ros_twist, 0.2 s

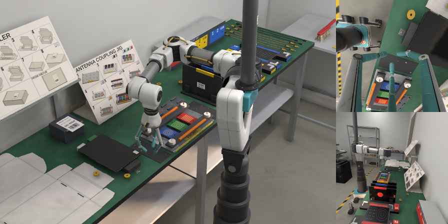R 377 22 72, 5 -5 -100, 90 -42 7, 34, tips 0 -23 199, 21 12 200, -20 12 200. Base. Camera -358 1533 1368, 33 -77 -55, -92 -39 0

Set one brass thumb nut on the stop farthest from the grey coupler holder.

twist: {linear: {x: 0.079, y: 0.231, z: -0.003}, angular: {x: -0.09, y: -0.13, z: -0.48}}
gripper: {position: 0.035}
thumb: {thumb_x: 0.000, thumb_y: 0.000, thumb_z: 0.000}
index: {index_x: 0.000, index_y: 0.000, index_z: 0.000}
middle: {middle_x: 0.000, middle_y: 0.000, middle_z: 0.000}
cmd_vel: {linear: {x: 0.000, y: 0.000}, angular: {z: 0.00}}
